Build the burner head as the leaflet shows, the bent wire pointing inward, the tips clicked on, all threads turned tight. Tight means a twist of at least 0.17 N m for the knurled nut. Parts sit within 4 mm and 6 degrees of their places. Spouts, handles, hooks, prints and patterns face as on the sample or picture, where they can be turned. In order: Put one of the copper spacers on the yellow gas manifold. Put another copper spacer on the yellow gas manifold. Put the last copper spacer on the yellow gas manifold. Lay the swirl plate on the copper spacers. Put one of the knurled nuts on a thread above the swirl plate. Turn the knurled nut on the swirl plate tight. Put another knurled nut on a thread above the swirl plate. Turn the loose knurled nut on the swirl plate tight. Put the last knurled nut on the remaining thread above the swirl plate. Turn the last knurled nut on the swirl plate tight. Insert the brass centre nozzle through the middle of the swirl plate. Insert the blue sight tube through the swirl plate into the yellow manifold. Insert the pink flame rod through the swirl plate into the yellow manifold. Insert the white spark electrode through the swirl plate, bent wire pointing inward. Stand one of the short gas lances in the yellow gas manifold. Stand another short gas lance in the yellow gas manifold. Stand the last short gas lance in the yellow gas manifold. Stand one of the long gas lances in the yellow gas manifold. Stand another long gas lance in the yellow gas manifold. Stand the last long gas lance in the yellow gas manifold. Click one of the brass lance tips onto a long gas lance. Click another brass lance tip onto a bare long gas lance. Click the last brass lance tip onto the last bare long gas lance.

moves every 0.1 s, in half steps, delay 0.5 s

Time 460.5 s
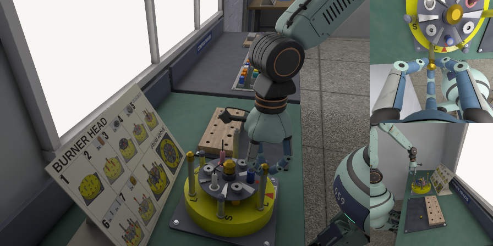C531 R546604371502600500578499562016t500485645i513510645m485508646e613489391

R500476500
R502460511
R506448533
R512458560
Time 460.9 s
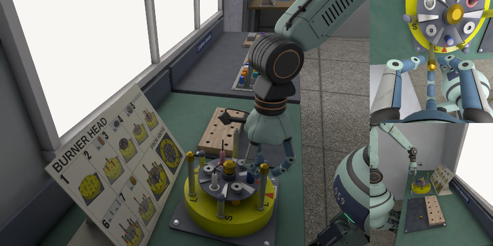C531 R546604371502600500578499562036t500474646i522513646m477513646e612489391

R517488583
R518512595
R518524598
R519528600
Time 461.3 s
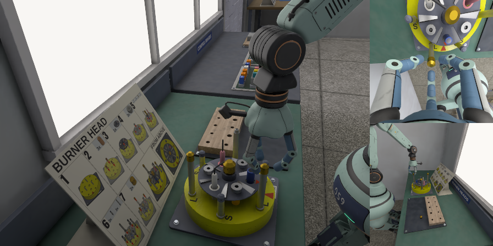C531 R546598373502600500578499562037t500474647i522513646m477513647e618488393

R519528600
R519528600
R519528600503500500500
R519530600
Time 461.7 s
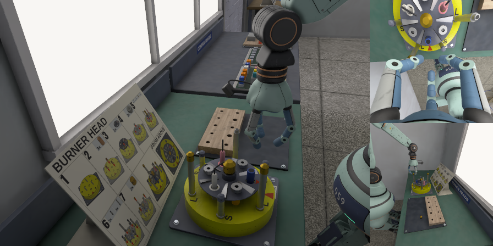C531 R550596391502600499578499562036t500474647i522513646m477513647e624487394

R518530601
R518528598503500500500
R518528601
R518528601
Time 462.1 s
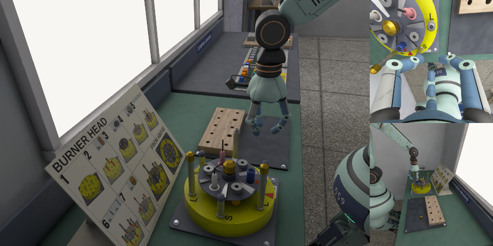C531 R554602413502600499578500562036t500474647i522513646m477513647e621487395

R519530602
R518530601501500501500
R518528601
R518528601503500500500
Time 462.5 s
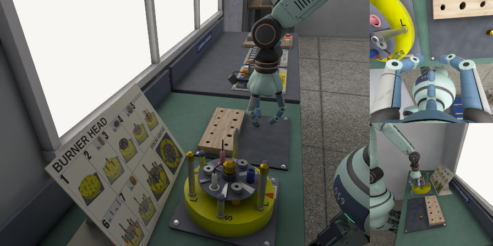C531 R559608434501600499579500562036t500474647i522513646m477513647e614489400

R517530600
R517538594
R516548584
R512560568
